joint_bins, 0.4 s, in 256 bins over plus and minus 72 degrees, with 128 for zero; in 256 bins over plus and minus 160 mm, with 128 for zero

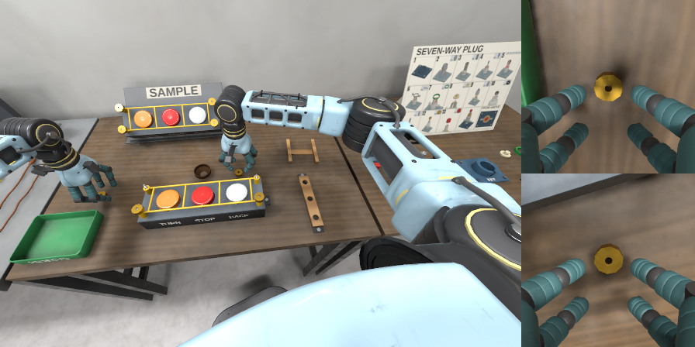R joints 77 32 -84 86 79 -88 -4, 518 -133 33, 0 0 -100, 54 84 0, 35, tips 19 -26 131, 19 26 131, -19 25 131, -19 -25 131. L joints 89 38 -102 65 -85 78 10, 585 270 33, 0 0 -100, 95 -30 0, 35, tips 18 26 131, 19 -25 131, -19 -25 131, -19 25 131. Torso joints 684. Base. Camera 122 -30 525, 54 -24 -80, -41 -91 0

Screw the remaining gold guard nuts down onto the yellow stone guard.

126 128 127 127 127 130 128 64 128 133 128 128 124 128 128 124 128 128 132 128 126 127 128 127 127 126 128 61 128 122 128 128 132 127 128 133 128 128 123 128 128 128 128 128
